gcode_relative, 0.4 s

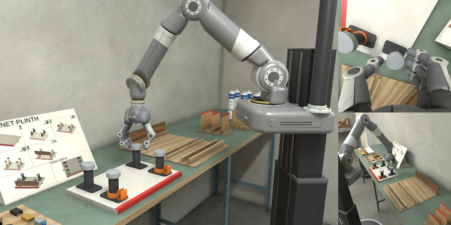R 579 -155 113, 3 -1 -100, 96 -29 3, 58, tips 0 -42 176, 30 39 178, 0 40 178, -30 39 178. Base. Camera 512 1193 535, -5 -98 -20, -100 5 1

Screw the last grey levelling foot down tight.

G91 G1 X1.0 Y-1.8 Z-0.3 A-0.4 B0.0 C50.6 S58.4
